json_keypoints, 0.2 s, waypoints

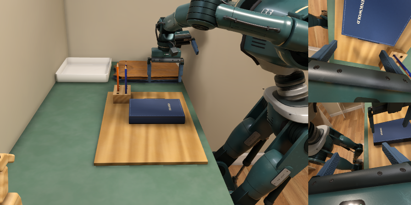R 325 -251 196, -18 87 -46, 98 16 -8, 110. L 420 -99 132, 0 0 -100, 100 0 0, 110. Base. Camera 546 1025 545, -7 -91 -42, -100 6 3
{"right": {"points": [345.9, -355.1, 251.4, 260.9, -260.8, 201.4, 388.9, -240.4, 191.2]}, "left": {"points": [419.7, -99.2, 251.7, 485.0, -98.8, 131.9, 355.0, -98.7, 131.6]}, "base": [0.0, 0.0, 0.000]}

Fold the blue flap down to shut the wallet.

{"right": {"points": [345.9, -355.2, 251.7, 260.9, -260.9, 201.7, 388.9, -240.5, 191.5]}, "left": {"points": [419.6, -87.1, 282.1, 484.6, -86.5, 162.0, 354.6, -86.3, 162.1]}, "base": [0.0, -0.1, 0.000]}
